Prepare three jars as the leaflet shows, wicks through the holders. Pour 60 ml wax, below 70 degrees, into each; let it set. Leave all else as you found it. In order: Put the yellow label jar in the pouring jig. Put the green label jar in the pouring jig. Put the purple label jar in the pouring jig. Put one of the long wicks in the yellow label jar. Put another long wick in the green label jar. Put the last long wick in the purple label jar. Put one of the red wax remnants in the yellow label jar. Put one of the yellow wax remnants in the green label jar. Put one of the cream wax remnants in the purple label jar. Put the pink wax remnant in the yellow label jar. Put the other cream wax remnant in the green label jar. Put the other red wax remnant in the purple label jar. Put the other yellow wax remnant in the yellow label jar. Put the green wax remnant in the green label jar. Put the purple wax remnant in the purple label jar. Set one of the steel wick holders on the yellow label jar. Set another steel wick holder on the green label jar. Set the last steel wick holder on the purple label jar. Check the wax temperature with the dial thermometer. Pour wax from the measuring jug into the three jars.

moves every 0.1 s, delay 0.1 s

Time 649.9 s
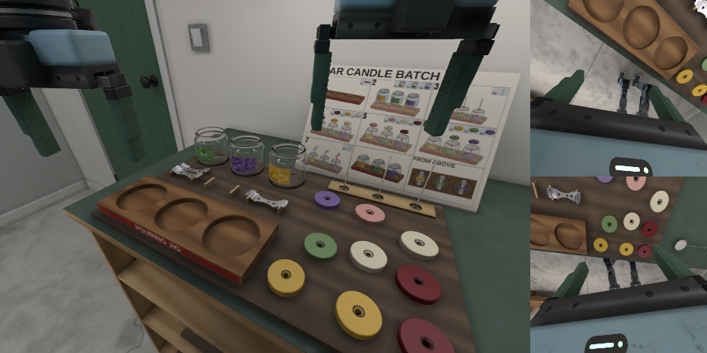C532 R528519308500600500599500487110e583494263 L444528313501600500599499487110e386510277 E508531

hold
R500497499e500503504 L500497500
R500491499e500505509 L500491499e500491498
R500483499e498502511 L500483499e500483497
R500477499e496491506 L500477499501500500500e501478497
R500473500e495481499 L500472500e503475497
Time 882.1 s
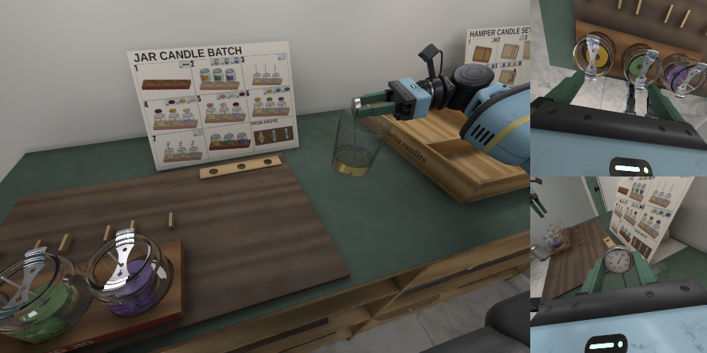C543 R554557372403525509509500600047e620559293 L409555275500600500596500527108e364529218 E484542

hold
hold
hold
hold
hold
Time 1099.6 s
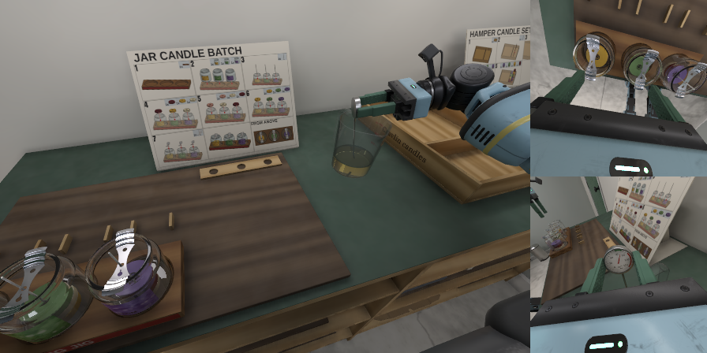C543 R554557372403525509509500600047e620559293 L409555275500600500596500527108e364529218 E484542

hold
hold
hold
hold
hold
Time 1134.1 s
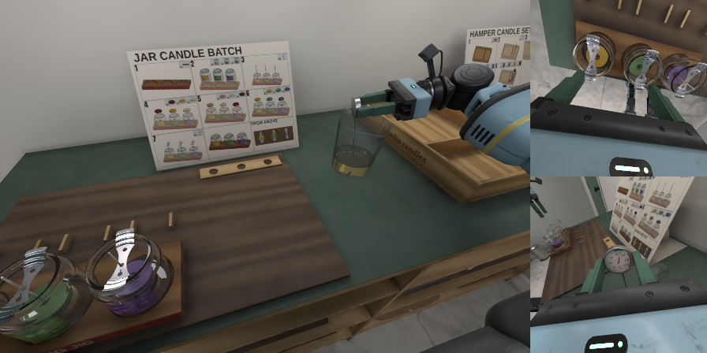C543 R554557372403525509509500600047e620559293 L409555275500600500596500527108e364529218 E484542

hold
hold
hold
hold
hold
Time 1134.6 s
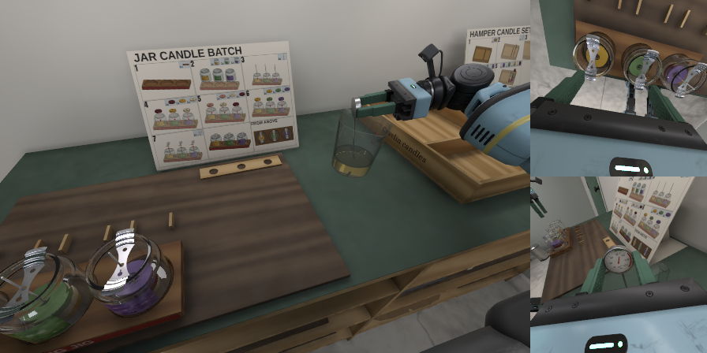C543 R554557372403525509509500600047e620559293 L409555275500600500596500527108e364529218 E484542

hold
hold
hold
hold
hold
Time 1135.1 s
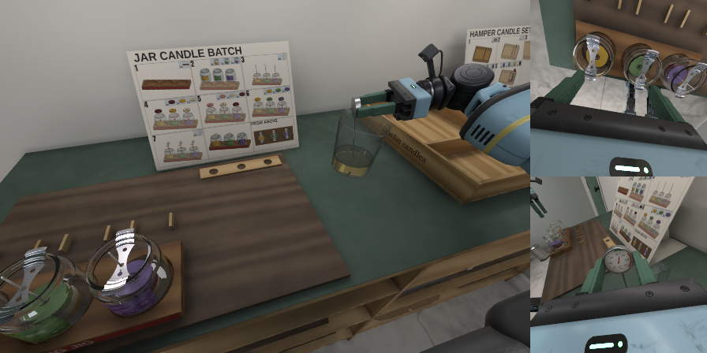C543 R554557372403525509509500600047e620559293 L409555275500600500596500527108e364529218 E484542

hold
hold
hold
R495491501500500497500
R489481501500499494500
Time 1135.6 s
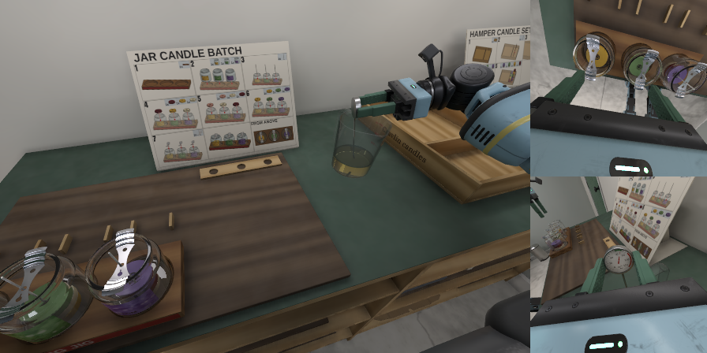C543 R554557372404525509509501600047e620559293 L409555275500600500596500527108e364529218 E484542

R485475501500499492500
R484475501499500491500e491479511
R484474501499500489500
R483473501499500488500
R481476501499500487500
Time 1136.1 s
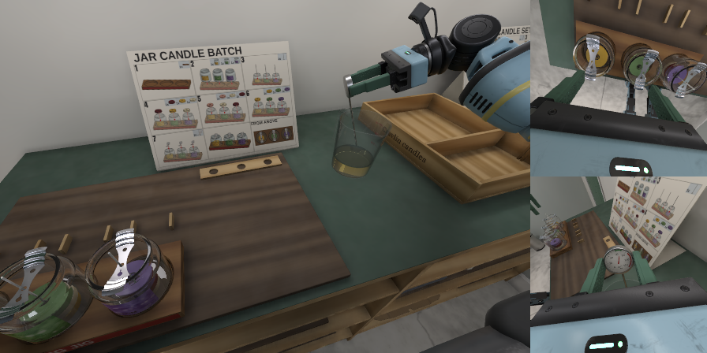C543 R546544373409541507508500600047e615550299 L409555275500600500596500527108e364529218 E484542

R480479501499500486500
R478484502499500484500
R478488502499500483500
R477489501499500482500
R479490501499500482500
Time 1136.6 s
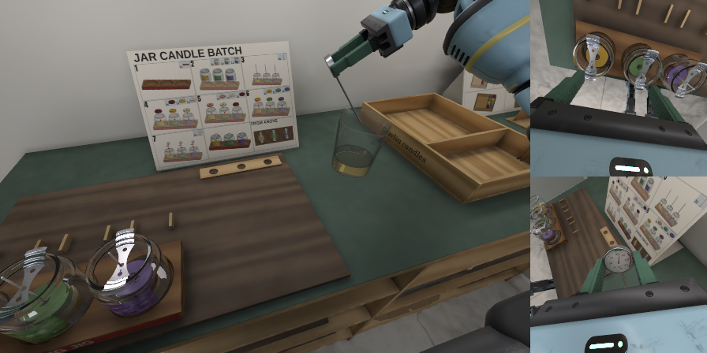C543 R535535374424565506508500600047e602537306 L409556275500600500596500527108e364529218 E484542

R483491501499500486500
R488493501499500490500
R494497500500501494500
hold
R501500500500500500500
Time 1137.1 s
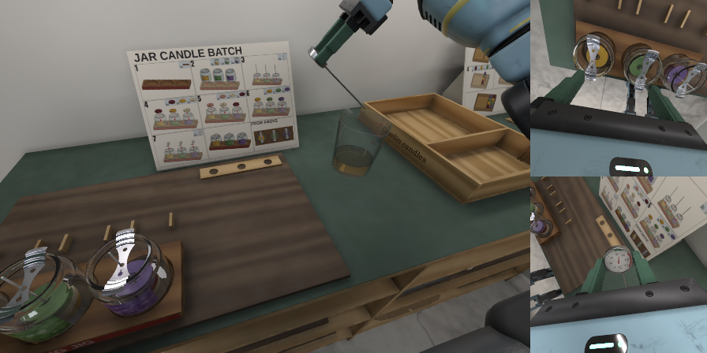C543 R528532374439579506509500600047e589526310 L409556275500600500596500527108e364529218 E484542

hold
hold
hold
hold
R505503489500498496500
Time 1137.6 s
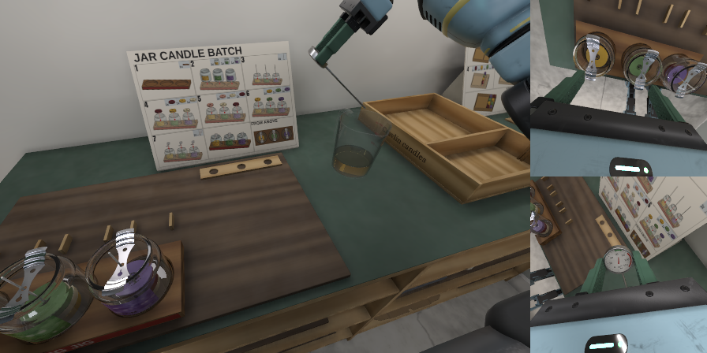C543 R528532374439579505509500600047e589526310 L409556275500600500596500527108e364529218 E484542

R511507477500495492500e518501494
R516515467499494489500e527503491
R519523462499493487500
R519530461500493487500
R518535463500493487500
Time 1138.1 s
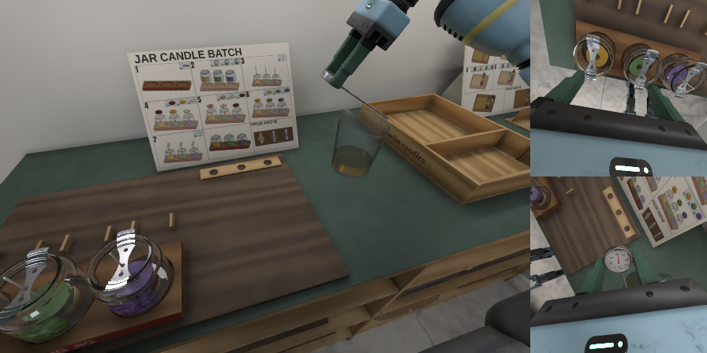C543 R535540360453588501499499600046e599529307 L409556275500600500596500527108e364529218 E484542

R517535465500493487500
R517535466500493487500
R517536467500494488500e522510488
R516538468500494489500e521508487
R515539470501494490500
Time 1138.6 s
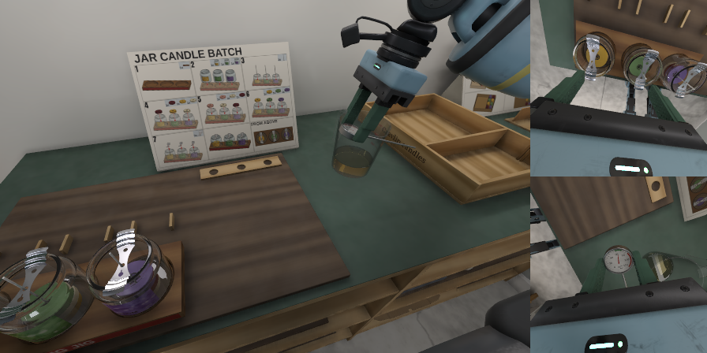C543 R544559341475597497488500599046e613536300 L409556275500600500596500527108e364529218 E484542

R514539472501494490500
R513541475501495491500
R513543476502496491500
R512543477502496492500
R511541478502496492500
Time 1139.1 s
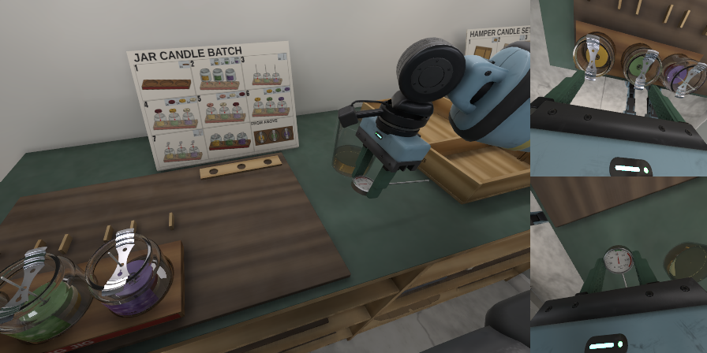C543 R551581326492600499478500598046e622541293 L409555275500600500596500527108e364529218 E484542

R508535484501497494500
R505525491500498497500e504504496
R502514496500499499500
hold
hold
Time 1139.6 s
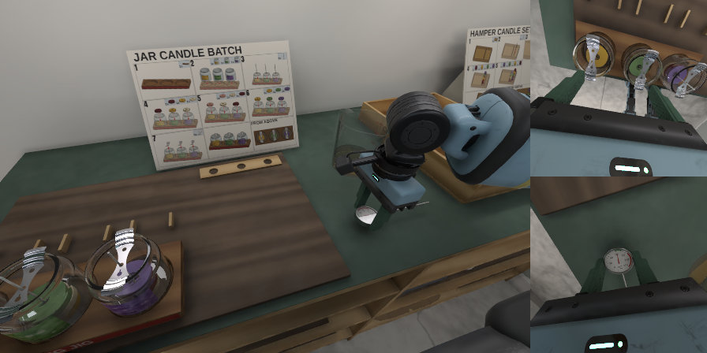C543 R552598317499600500475500597046e622549286 L406559273500600500597500526108e361533217 E484542

hold
R500505500
R500511500
R500513500
R500511501500500500517
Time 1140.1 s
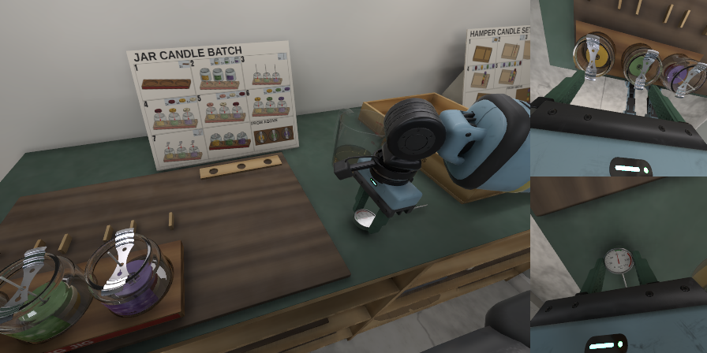C543 R552601317499600500475500597046e622550286 L406559273500600500597500526108e361533217 E484542

R500507501
hold
hold
hold
hold
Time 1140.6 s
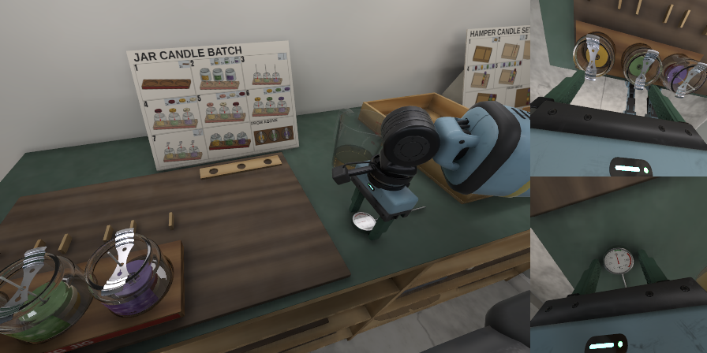C543 R552604318499600500475500597063e622551286 L406559273500600500597500526108e361533217 E484542

R500486500
R500472502500502500500
R501462509500508501500
R501456517499515502503
R502454523499520503500e495483505
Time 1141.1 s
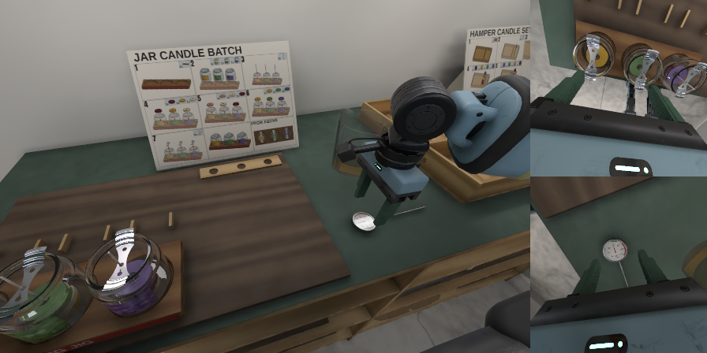C543 R552591320498600500483500599063e622548287 L406559273500600500597500526108e361533217 E484542

R502455526500522504500
R502455527500523504500
R502456526500523504500
R502457528501524504500
R502460528502524504500
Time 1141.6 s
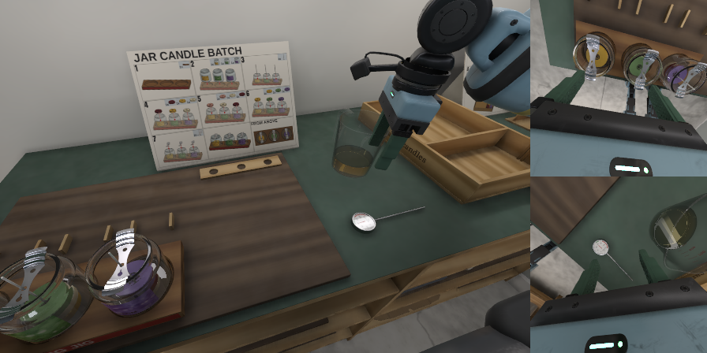C543 R556563337491600502524500597067e620537295 L409556275500600500596500527108e364529218 E484542

R503467529502524503503
R503475529502524503500e489487506
R503485530502525503500e490489505
R503492530503525503500
R503497530504524503500
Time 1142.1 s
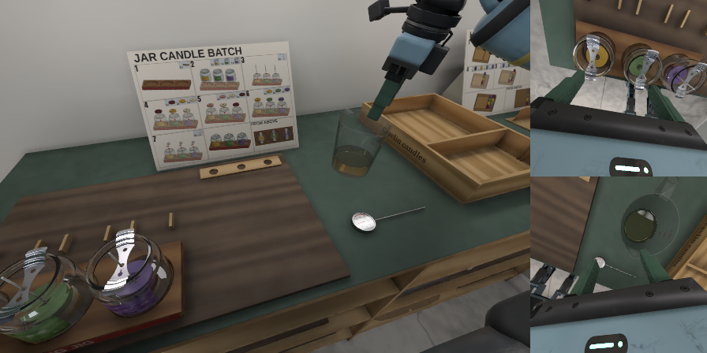C543 R558550353488599510565501576070e613530299 L409556275500600500596500527108e364529218 E484542

R504499530504524503500
R504501529504524502500
R504500528504524502503
R503500523503519501500
R502500517503514501500
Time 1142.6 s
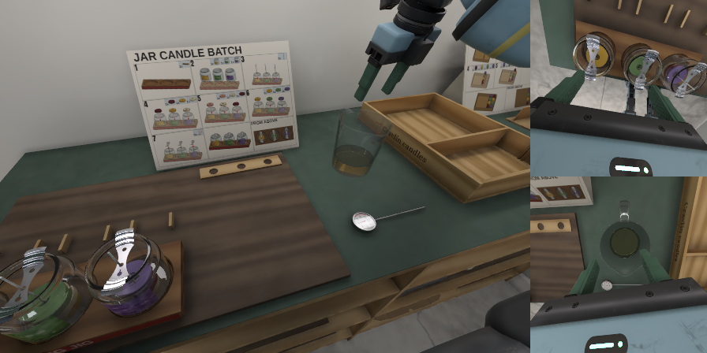C543 R558552365490597522592500540073e606532298 L406559273500600500597500526108e361533217 E484542

R502500510502508500500
hold
hold
hold
hold
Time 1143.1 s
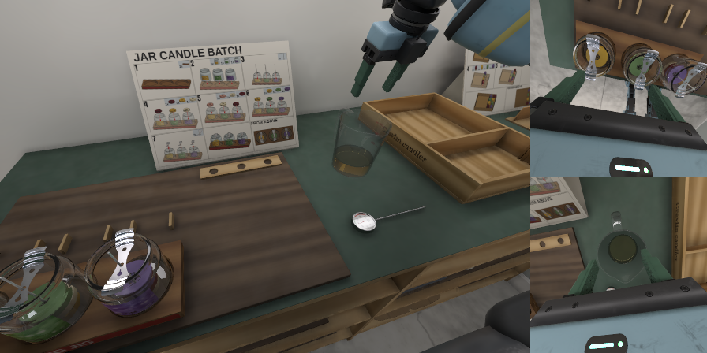C543 R558552369492597524595500531073e603532299 L406559273500600500597500526108e361533217 E484542

hold
R497506509500501500497
R495514519500501501495
R492522529500502500500e480504511
R492525534500503500500e475503512
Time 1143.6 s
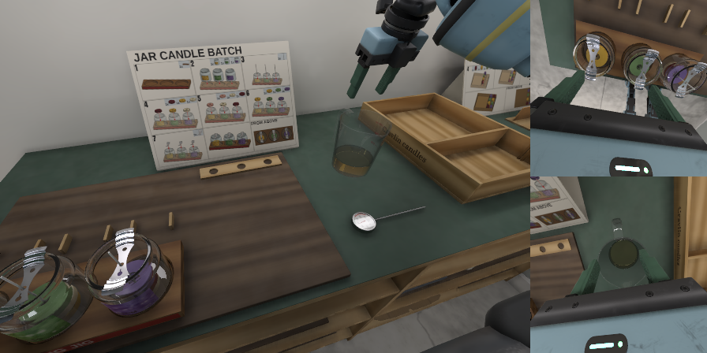C543 R557556374492597524595500530068e601533301 L406559273500600500597500526108e361533217 E484542

R492527532
R493529527501502500500
R495528518
R497526511
R498525507
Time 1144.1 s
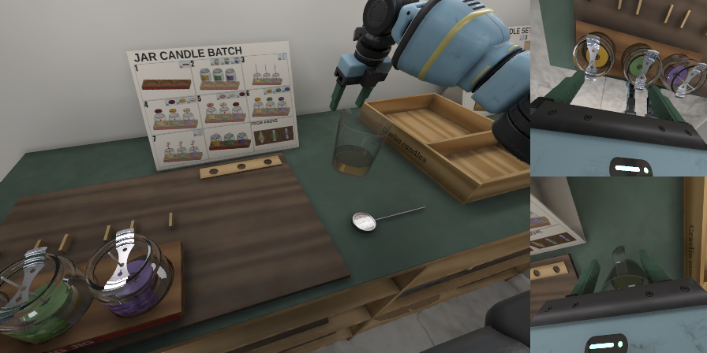C543 R556567391493597525596500528068e592533310 L409556275500600500596500527108e364529218 E484542

R498525507
R498523506
R499520505
R500512503
hold
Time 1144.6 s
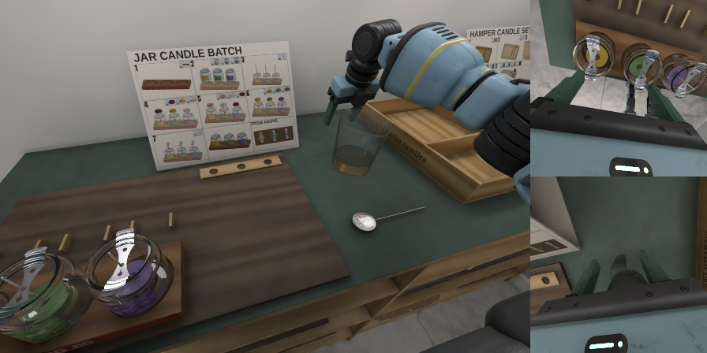C543 R555579394493597525596500528068e590539312 L409556275500600500596500527108e364529218 E484542

hold
R499499500500500500460
R500500500500500500460
R500500500500500500460
R500500500500500500460
